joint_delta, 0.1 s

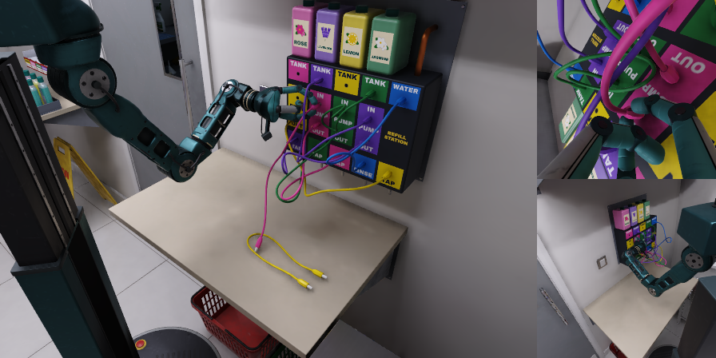R joints -38 26 102 -91 -91 -46, 607 129 1288, 97 -23 -8, 22 97 -10, 23, tips 0 29 106, 13 8 150, -13 7 150. Torso joints 823. Base. Camera 338 -815 1713, 12 82 -56, 99 -16 -2

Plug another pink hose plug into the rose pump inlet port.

R499521450505508520485t500500499i479488486m522487484
